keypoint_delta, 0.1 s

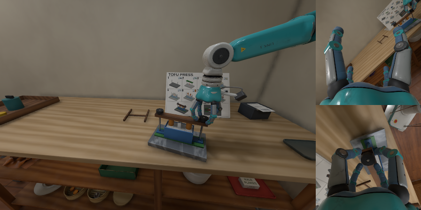R 177 209 349, 0 100 0, -100 0 -9, 44, tips 0 -29 123, 28 0 123, 0 29 123, -29 0 123. L -411 -30 -30, 38 7 92, 93 -5 -38, 126, tips 0 73 123, 73 0 123, 0 -73 123, -73 0 123. Base. Head -31 24. Camera 359, 0 41 91, 100 0 0

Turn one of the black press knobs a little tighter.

R499476500499500505500500497t500500500i500500500m500500500r500500499 B500500500
